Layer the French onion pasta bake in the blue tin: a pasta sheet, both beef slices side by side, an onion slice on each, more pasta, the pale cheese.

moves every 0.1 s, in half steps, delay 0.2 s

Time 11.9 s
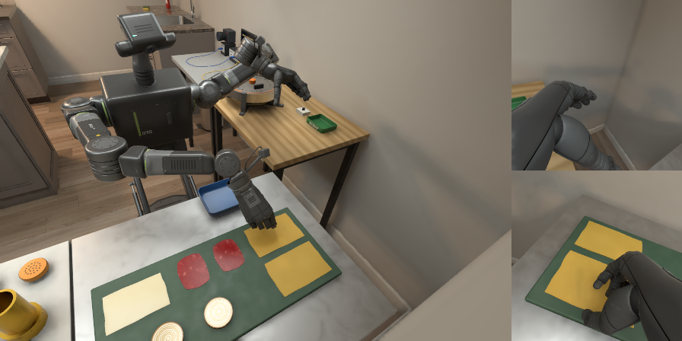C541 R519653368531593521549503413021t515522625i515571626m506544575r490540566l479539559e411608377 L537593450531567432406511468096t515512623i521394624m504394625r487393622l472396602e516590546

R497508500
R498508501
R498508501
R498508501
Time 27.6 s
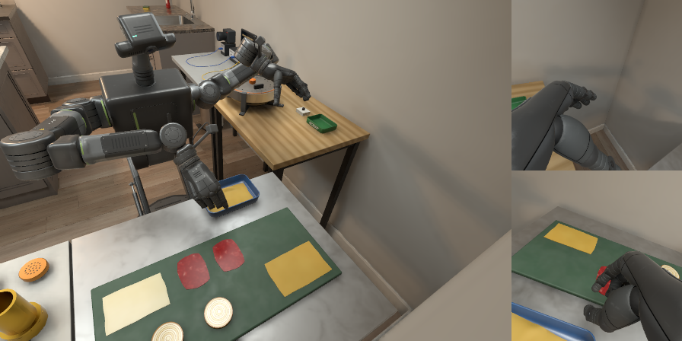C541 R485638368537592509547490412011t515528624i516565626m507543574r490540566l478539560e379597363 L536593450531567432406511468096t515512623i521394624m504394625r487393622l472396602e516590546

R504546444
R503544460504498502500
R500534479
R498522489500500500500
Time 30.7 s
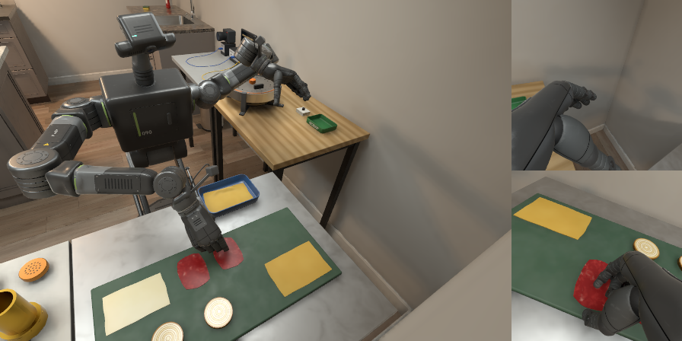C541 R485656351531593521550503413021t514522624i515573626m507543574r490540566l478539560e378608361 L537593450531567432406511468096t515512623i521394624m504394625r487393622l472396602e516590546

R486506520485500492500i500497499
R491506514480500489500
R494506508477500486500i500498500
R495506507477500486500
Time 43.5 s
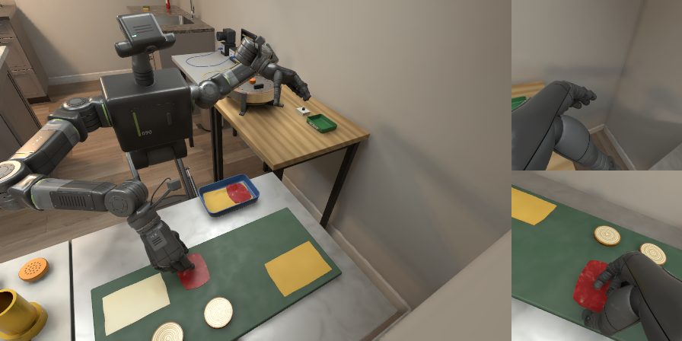C541 R465656336531593521550503413021t515522624i515571625m506544574r490540566l478539559e359617358 L537593450531567432406511468096t515512623i521394624m504394625r487393622l472396602e516590546

R496500501
R497502503
R494502508
R488502516
R484502524
R481502530498500501500
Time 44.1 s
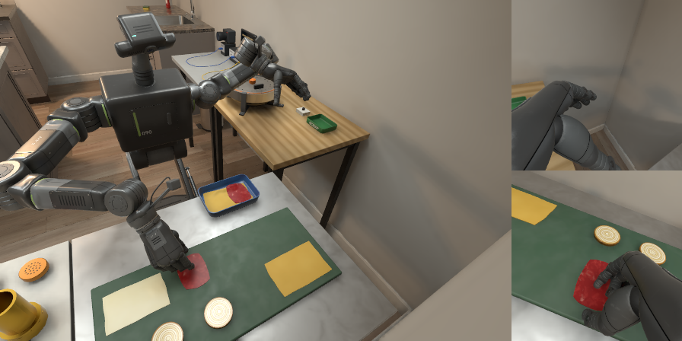C541 R464656338531593521550503413022t515522624i515573626m506544574r490540566l478539559e358618358 L537593450531567432406511468096t515512623i521394624m504394625r487393622l472396602e516590546

R482504529493500498500
R484506524489500494500i500497500
R489506518484500490500
R492508512478500487500i500496499
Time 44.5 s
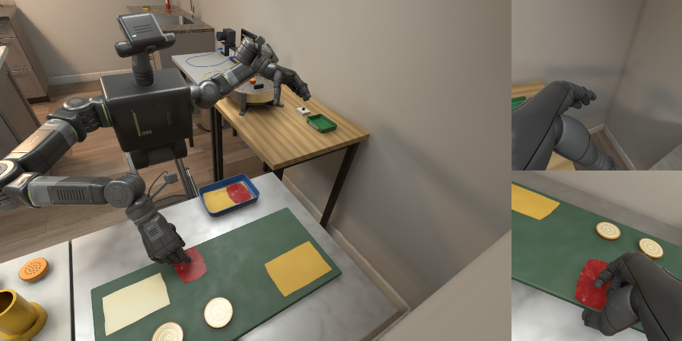C541 R461656342533593516549497413022t515522624i515574626m506544574r490540566l478539559e353618358 L536593450531567432406511468096t515512623i521394624m504394625r487393622l472396602e516590546

R495508510477500486500i500496499
R495508507478500487500i500496499
R498504504485500492500
hold
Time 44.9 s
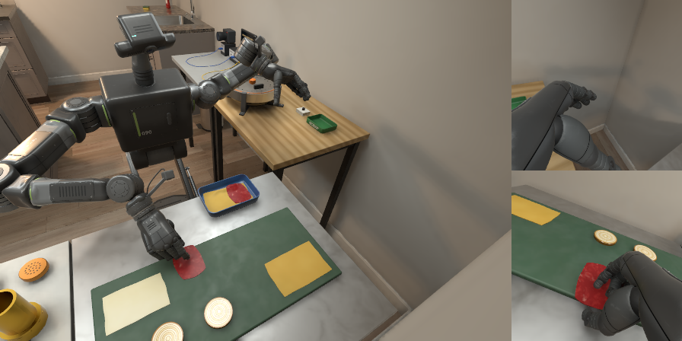C541 R461657343542591502548479415021t515522624i515572625m506544574r490540566l478539559e349622359 L536593450531567432406511468096t515512623i521394624m504394625r487393622l472396602e516590546

Ri500498500
Ri500501500
R498502501t500502500i500499500
Rt500504500i500496500
R498502501499500498500t500504500i500497500
R498504501497500497500t500504500i500496500
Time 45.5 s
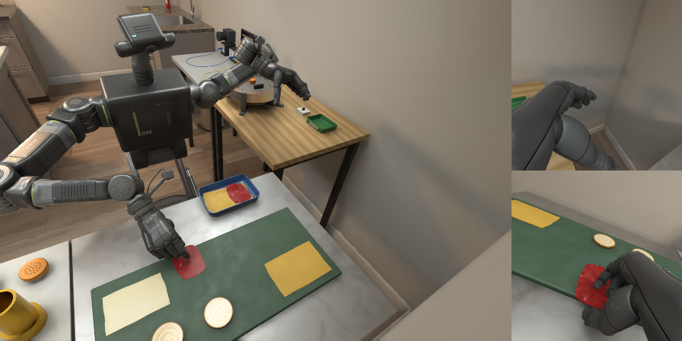C541 R461658344543590499548476415019t515523624i515570625m506544574r490540566l478539559e349623359 L536593450531567432406511468096t515512623i521394624m504394625r487393622l472396602e516590546

R498504501497498497500t500504500i500495500
R498504504496498498500t500504500
R497504505496500498500t500504500i500494500
R495504507497500497500t500504500i500498499
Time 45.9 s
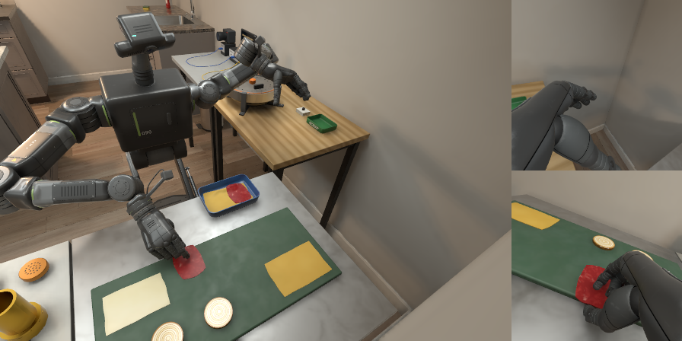C541 R461658344545589497548473416013t515529624i515569626m506544574r490540566l478539559e348624360 L536593450531567432406511468096t515512623i521394624m504394625r487393622l472396602e516590546

R494504508497500497500t500504500
R495504510t500504500
R495502507t500504500i501498500
R495502507t500504500i501499500
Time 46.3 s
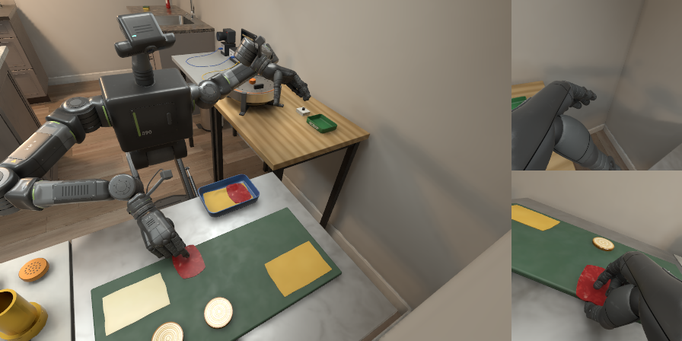C541 R460658345546588494547470417010t515533624i514571626m506544575r490540566l478539559e347625360 L536593450531567432406511468096t515512623i521394624m504394625r487393622l472396602e516590546

R495502507t500504500
R495502510501500502500t500504500
R495500510t500504500
R495500507t500504500i500498500
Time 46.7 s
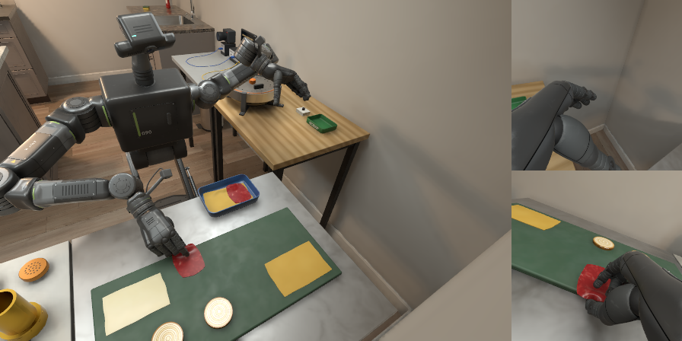C541 R459658346546588494547470417006t515538624i515573626m506544575r490540566l478539559e346625360 L536593450531567432406511468096t515512623i521394624m504394625r487393622l472396602e516590546

Rt500504500
Rt500505500
Rt500505500i500497499
hold
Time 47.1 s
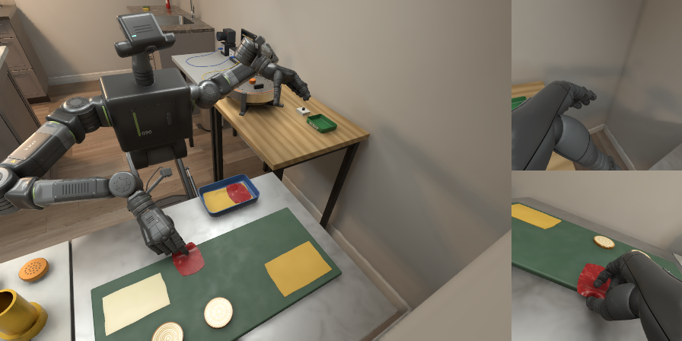C541 R459658347546589494547470417002t515542625i515574626m506544575r490540566l478539559e346625360 L536593450531567432406511468096t515512623i521394624m504394625r487393622l472396602e516590546

hold
Rt500504498i500490499m500499499r500500499
Rt500510495i501484497m500500497r500500497l501500498
R497498503t501516493i502478495
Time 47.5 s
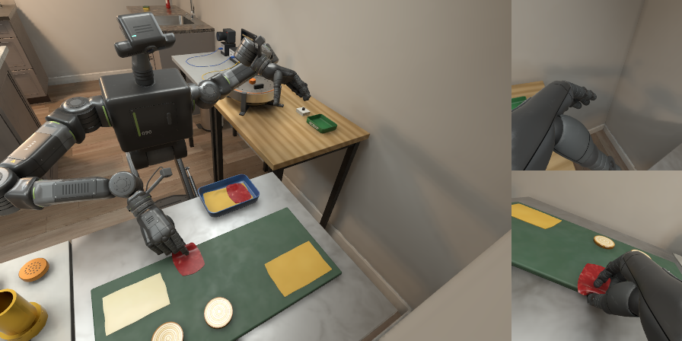C541 R459658347546589495547470417000t516546625i515574626m506544574r490540566l478539559e346625360 L536593450531567432406511468096t515512623i521394624m504394625r487393622l472396602e516590546

R495500504t502514493i503480494m500500497r500500497l501500497
R495500507m500500497r500500497
Rm500500497r500500497l501500498
R495498504t501512495m500500497r500500497l500500498
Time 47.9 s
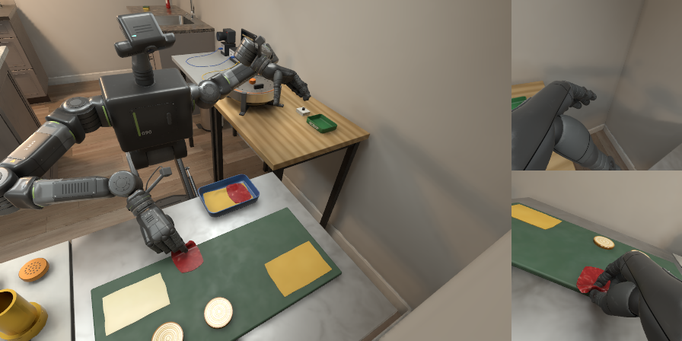C541 R459658347546589494547470417000t516552622i516566625m506544570r490540562l479539556e346625360 L536593450531567432406511468096t515512623i521394624m504394625r487393622l472396602e516590546

R496496501m500500497r500500497l500500498
R499488498m500500497l500500498
R502476496m500500497r500501498l500501498
R506462495m500500497l500501498
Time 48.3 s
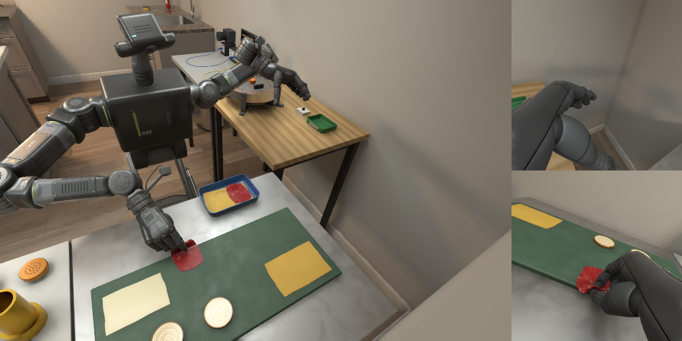C541 R458657348546589495547471417000t516553622i516566625m506544567r490540559l479540554e346625360 L536593450531567432406511468096t515512623i521394624m504394625r487393622l472396602e516590546

R507448496499502498500m500500497
R513430502496506498500m500501498r499501499l500501499
R519420510495506497500m500501498l500501499
R528418529495506497500r500501499e546454495
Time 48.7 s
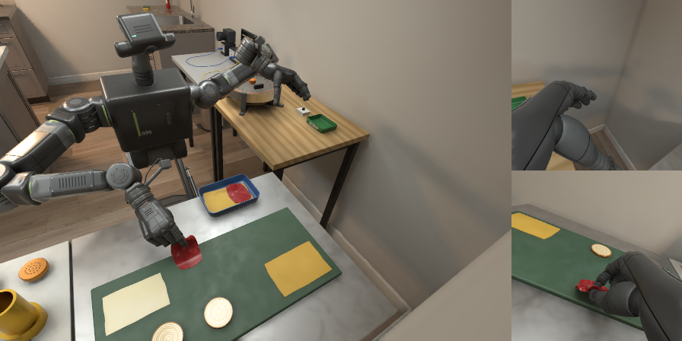C541 R460647347546588493545470416000t516553622i516566625m506545564r490541557l478541552e348620359 L536593450531567432406511468096t515512623i521394624m504394625r487393622l472396602e516590546

R535422549495506497500r500501499
R540438571493508498500r500502499
R541458584495508497500
R540480592495508497500
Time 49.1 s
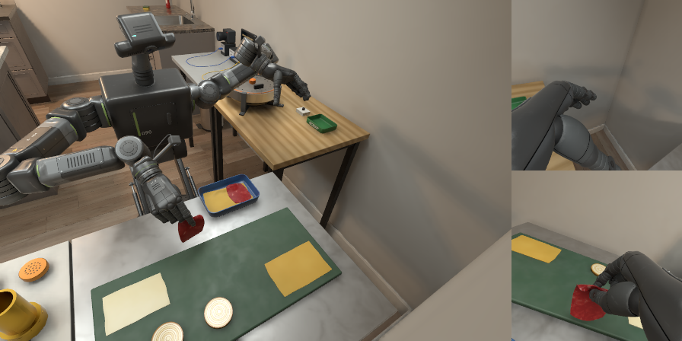C541 R468632356547587487541465416000t516553622i516566625m506546563r490542556l478541551e360611358 L536593450531567432406511468096t515512623i521394624m504394625r487393622l472396602e516590546

R537494595495506497500
R534506587495506497500
R530512580496504498500
R524514564
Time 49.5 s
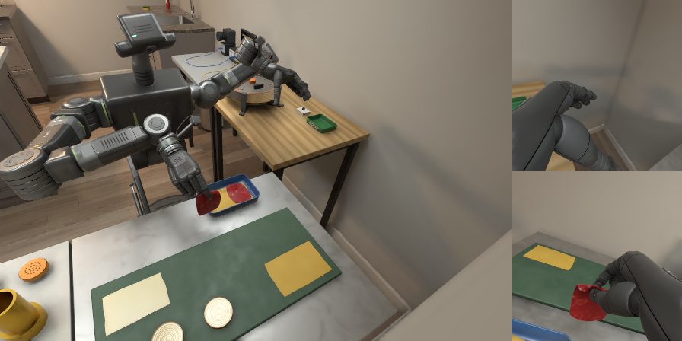C541 R476630375549585481536461415000t516553622i516566625m506546563r490543556l478542551e378608361 L537593450531567433406511468096t515512623i521394624m504394625r487393622l472396602e516590546

R519512550e550488518
R513512531e534482515
R507506518e519480510
R502502509e511490506
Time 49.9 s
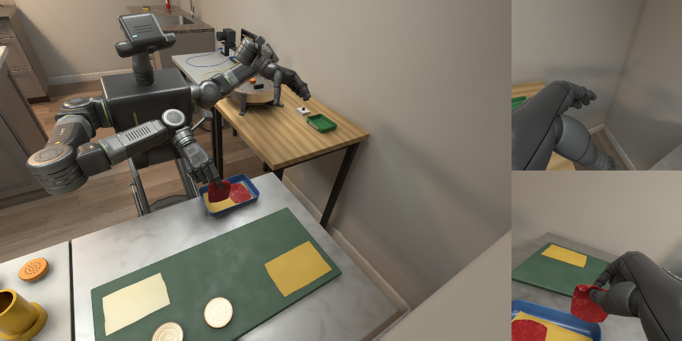C541 R481633385549585480535460415000t516553622i516566625m506546563r490543556l478542551e388608364 L536593450531567432406511468096t515512623i521394624m504394625r487393622l472396602e516590546

Re505494503
hold
hold
hold
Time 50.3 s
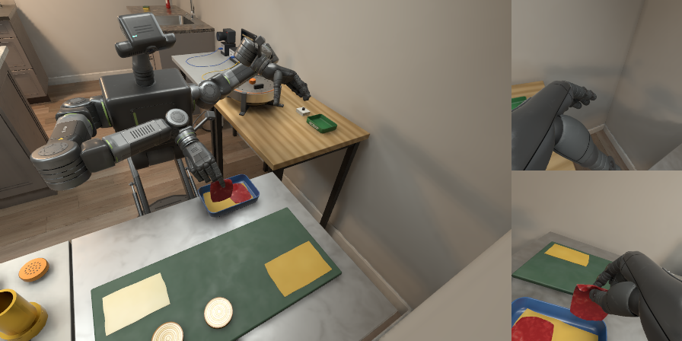C541 R482633387549585480535460415000t516553622i516566625m506546563r490543556l478542551e390605365 L536593450531567432406511468096t515512623i521394624m504394625r487393622l472396602e516590546

hold
hold
R497500500
hold
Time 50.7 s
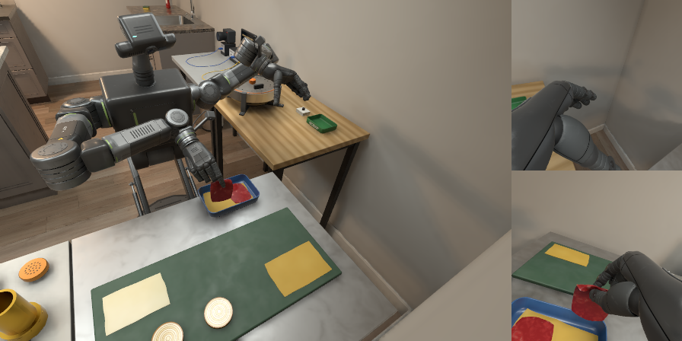C541 R482633387549585480535460415000t516553622i516566625m506546563r490543556l478542551e390605365 L536593450531567432406511468096t515512623i521394624m504394625r487393622l472396602e516590546

hold
R500510503499500498500
R502526509e514504507
R502542509499502498500e514496507
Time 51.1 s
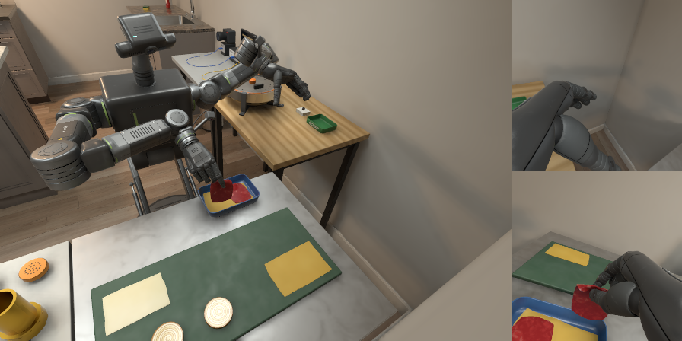C541 R482634387549585480535460415000t516553622i516566625m506546563r490543556l478542551e390605365 L536593450531567432406511468096t515512623i521394624m504394625r487393622l472396602e516590546

R500548503e510500505
R494542505
R491532514
R487524519
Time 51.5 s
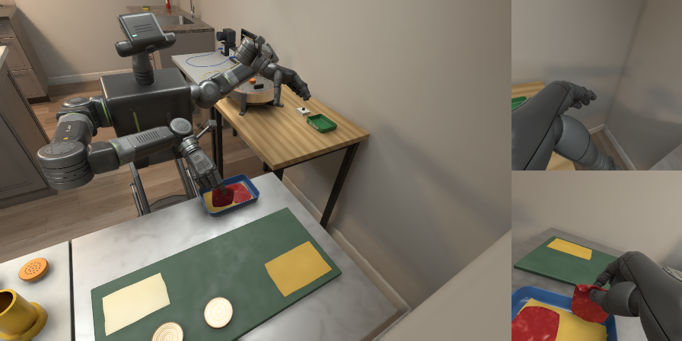C541 R482644388549585479534459415000t516553622i516566625m506546563r490543556l478542551e392606366 L537593450531567432406511468096t515512623i521394624m504394625r487393622l472396602e516590546

R486524523
R484522524e512500505
R484520524e515484508
R483520523e515486508
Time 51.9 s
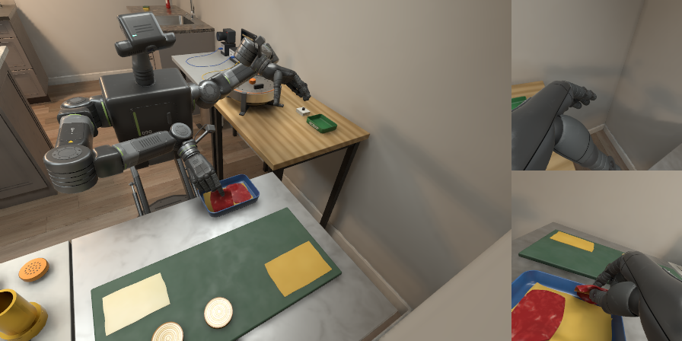C541 R480649393549584479534459415000t516553622i516566625m506546563r490543556l478542551e394609366 L536593450531567432406511468096t515512623i521394624m504394625r487393622l472396602e516590546

R484522522
R489514515
R495506507
hold
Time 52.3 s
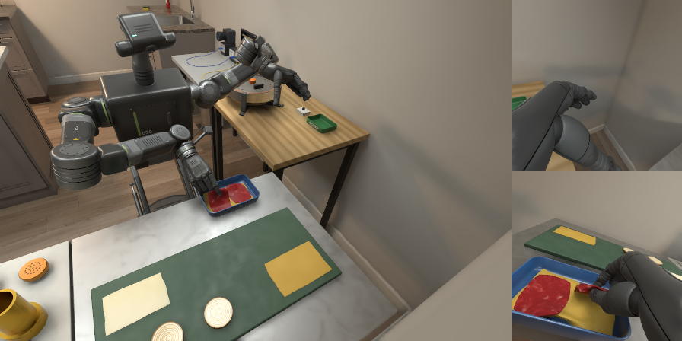C541 R477653397549584479534459415000t516553622i516566625m506546563r490543556l478542551e397608368 L536593450531567432406511468096t515512623i521394624m504394625r487393622l472396602e516590546

hold
hold
R500492494t501510495i502484495m500499500
R502486487t500498499i501489497m500498503r500498502l500500501
R499484490t499481502i499497500m500497506r500498506l501498506
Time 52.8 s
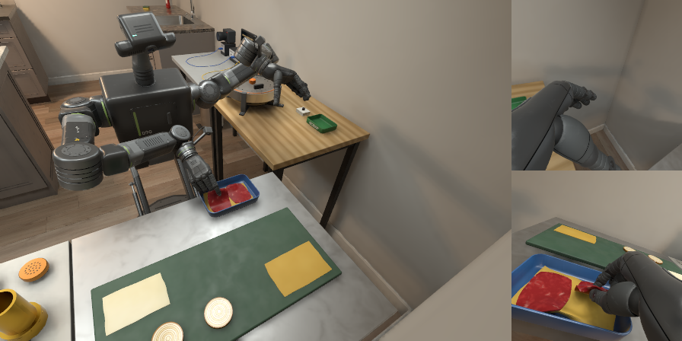C541 R477653397549585479534459415000t516553622i516566625m506545563r490543556l478542551e397608368 L536593450531567432406511468096t515512623i521394624m504394625r487393622l472396602e516590546

R496486498t499475503i499502501m500499510l501498505
R492482507t499476502i499505501m500500508r500499504l500499503e503482503
R492478512t499488501m500502504r500500502l500500502e505468506
R490474516t500496500m500501502r500500502e508462509
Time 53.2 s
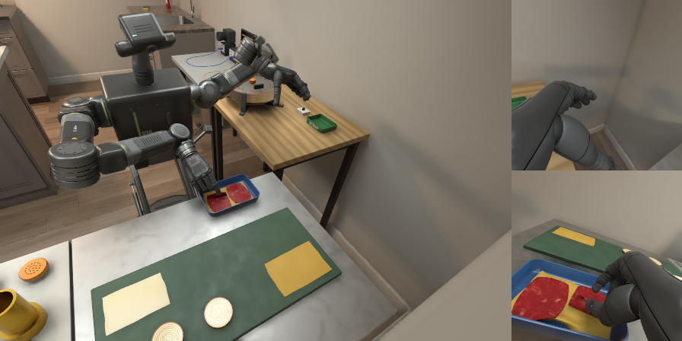C541 R477651396549585479534459415006t515533624i515566625m506543571r490541562l479540556e396606367 L536593450531567432406511468096t515512623i521394624m504394625r487393622l472396602e516590546

R489468518r500500502e505462509
R487464519r500500502l500500502e504468507
R489458518r500500502e502456511
R492460512e500448516
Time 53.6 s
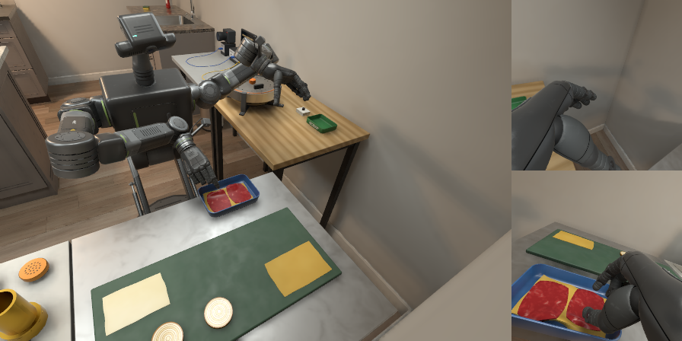C541 R475645399549585479534459415016t515525625i515568625m507544574r490541564l478540558e397599369 L536593450531567432406511468096t515512623i521394624m504394625r487393622l472396602e516590546

R495462504e495454512
R497478500e495480504
hold
hold
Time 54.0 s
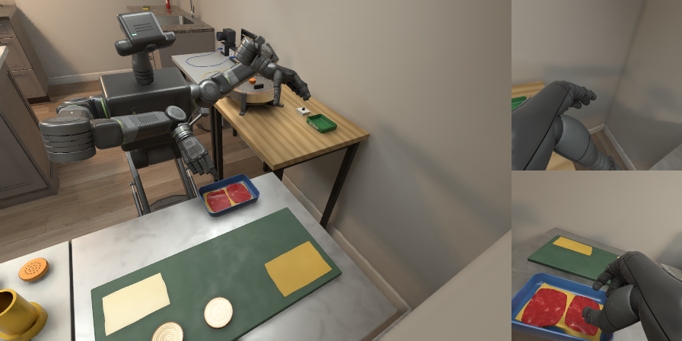C541 R474637401549584479534459415016t515525625i515568625m507544574r490541566l478540559e396589371 L536593451531567432406511468096t515512623i521394624m504394625r487393622l472396602e516590546

hold
B500500501
B503498509
B509495523
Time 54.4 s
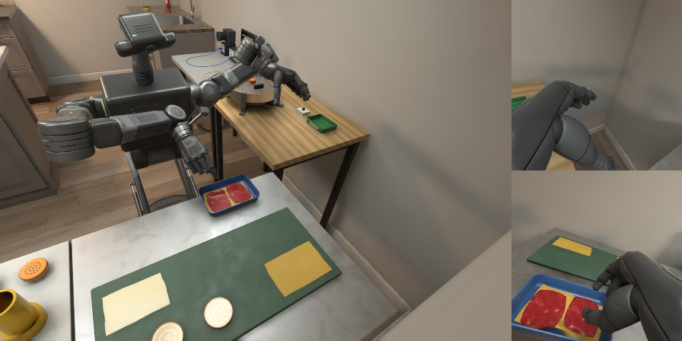C541 R474637401549585479534459415016t515525625i515568625m507544574r490541566l478540559e396590371 L536593450531567432406511468096t515512623i521394624m504394625r487393622l472396602e516590546

B516491540
B521488553
B525486563
B527485568
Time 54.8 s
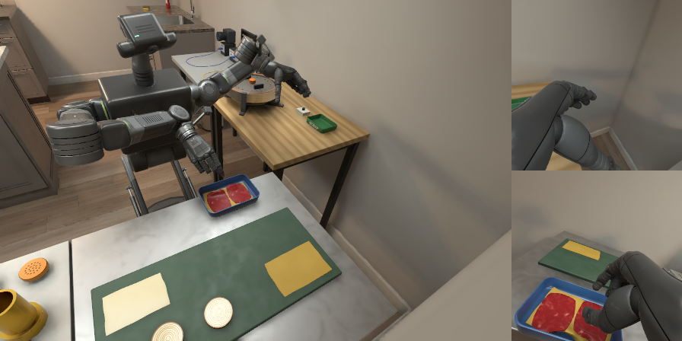C541 R482637403551584484543459419016t515525625i515568625m507544574r490541566l478540559e408590364 L539593459538567436410511458096t515512623i521394624m504394625r487393622l472396602e508589551

B527485569
B525486566
B522487558
B517490545
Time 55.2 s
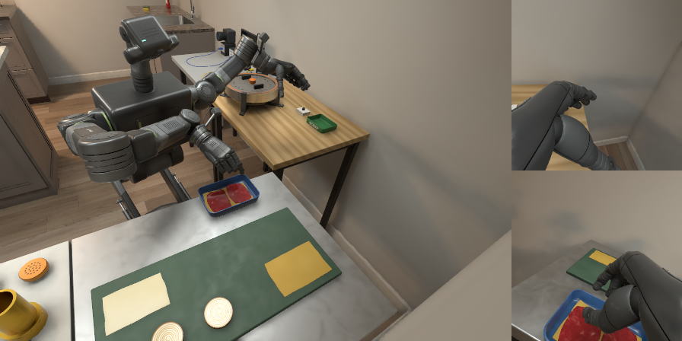C541 R496638407553585494556459428016t515525625i515568625m507544574r490541566l478540559e426590357 L541593472549567444419511443096t515512623i521394624m504394625r487393622l472396602e496590557

B512493531
B506497515
hold
hold
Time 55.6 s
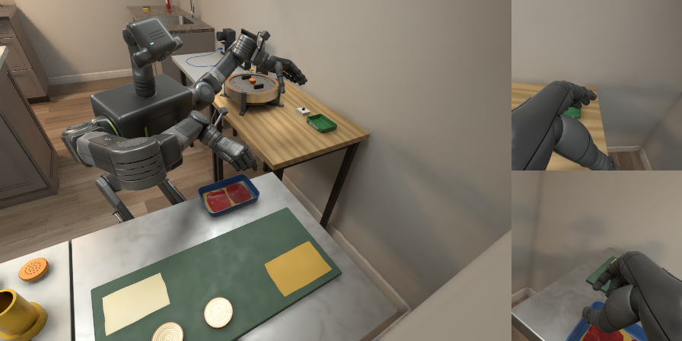C541 R504638411553585500565459436016t515525625i515568625m507544574r490541566l478540559e444590353 L541593481555567450426511433096t515512623i521394624m504394625r487393622l472396602e484590561

hold
hold
hold
hold
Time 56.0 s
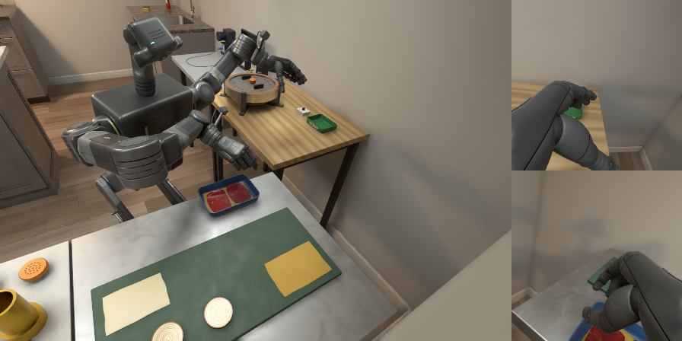C541 R504637411553585500565459436016t515525625i515568625m507544574r490541566l478540559e444590353 L541593482555567450426511433096t515512623i521394624m504394625r487393622l472396602e484590561

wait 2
Ri500501500
Rt500494501i500509502m499500508
Rt500481502i501519502m498506527
Rt500470500i504527500m498532545
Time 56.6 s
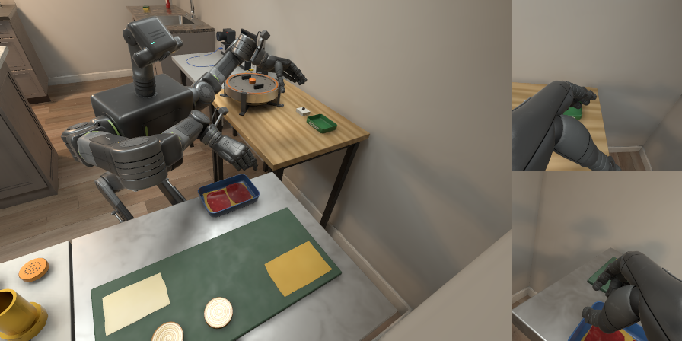C541 R504637411553585500565459436016t515525625i515569625m507544574r490541566l478540559e444590353 L541593481555567450426511433096t515512623i521394624m504394625r487393622l472396602e484590561

Rt500470497i507525498m498553540
Ri506518497m499551521
Ri505509498m503533505
Rm503515500
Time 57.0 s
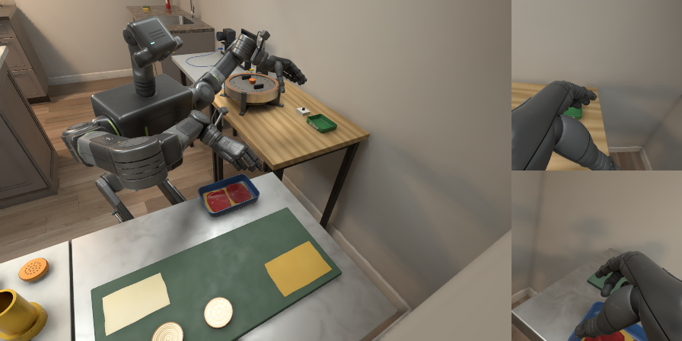C541 R504637411553585500565459436083t515493625i520600626m503583624r490541566l478540559e444590353 L541593481555567450426511433096t515512623i521394624m504394625r487393622l472396602e484590561

hold
Rt500499500
R497498497t500508501i500497501m500497500
R496496493500504500500t500514501i500491501m500491500
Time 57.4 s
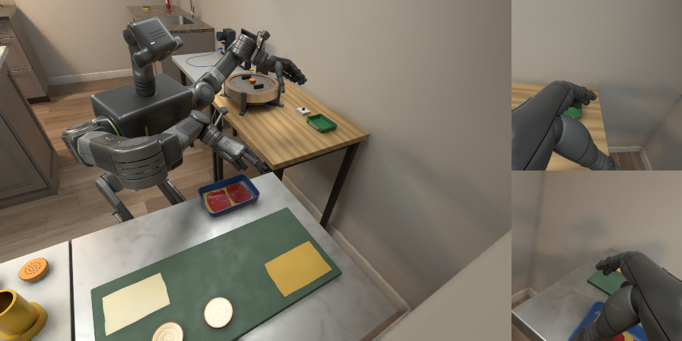C541 R504637411553585500565459436096t515488623i524605624m506606625r490541566l478540559e444590353 L541593481555567450426511433096t515512623i521394624m504394625r487393622l472396602e484590561

R497492484503508500500i500489501m500488500
R497488476504514502500t500509501i500489500m500488500
R495484464505518503500t500506501i500490500m500488500e487478498
R493482453508524503500t500501499i500489500m500488500e476464494
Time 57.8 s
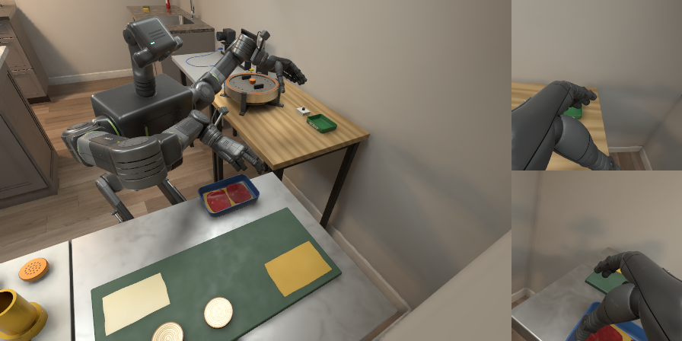C541 R504637409553585499562460433080t515500624i524595626m506596625r490541566l478540559e443589352 L541593481555567450426511433096t515512623i521394624m504394625r487393622l472396602e484590561

R491482441508530503500t500501498i500491500m500495500e477468491
R490484434510534505500t500506499i500497500m500495500e475468493
R492486430511536506500t500502500m500499500e474474488
R492486430511536506500t500509500i499494499m500492499r500500499l501500499e475474493
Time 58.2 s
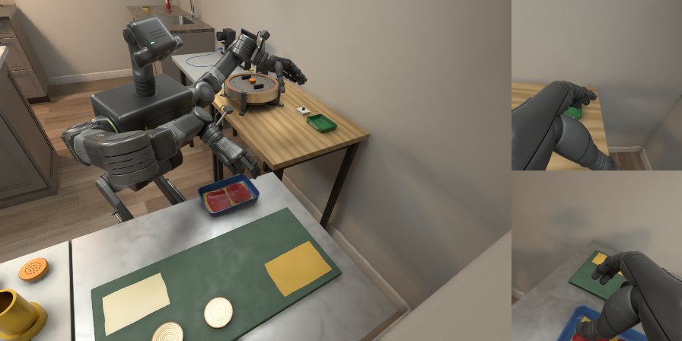C541 R503634401551586495552465422065t515504625i524583626m506584625r490541566l478540559e439584350 L541593481555567450426511433096t515512623i521394624m504394625r487393622l472396602e484590561

R492488430510536505500t500501500i500498500m500499500r500500501l501499500e473470494
R491490428510536505500t500503500e473468497
R491490428510536505500l500500501e473466500
R491492428508536506500i500501500e473460505
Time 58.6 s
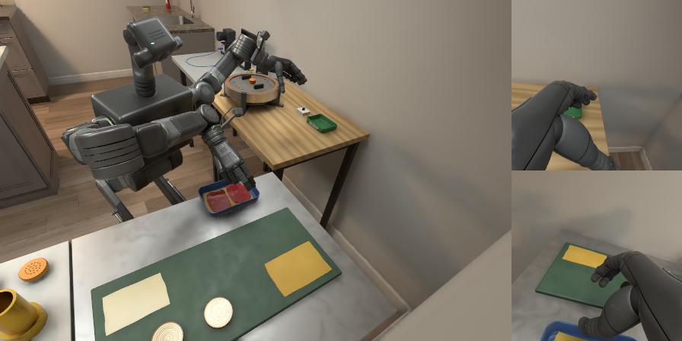C541 R501631384545589489528474408054t515511625i523580625m506580625r490540566l479539559e432577348 L541593481555567450426511433096t515512623i521394624m504394625r487393622l472396602e484590561

R492494427508536506500e477472501
R492494430510536505500e485494492
R492496427511536506500e488500489
R491498426511536506500e487490498
